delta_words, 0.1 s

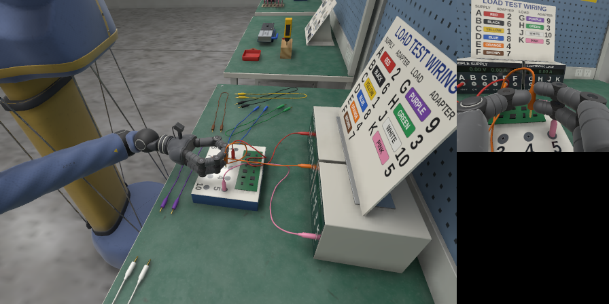R -32 481 543, 94 3 -33, -33 0 -94, 3, tips 0 -14 159, 15 10 161, -15 12 160. Base. Camera 1416, -3 65 76, 100 5 0

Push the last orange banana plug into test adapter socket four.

R down 12 away 1 tipright 1 close 3t500512493i500490495m500490495 B500500500
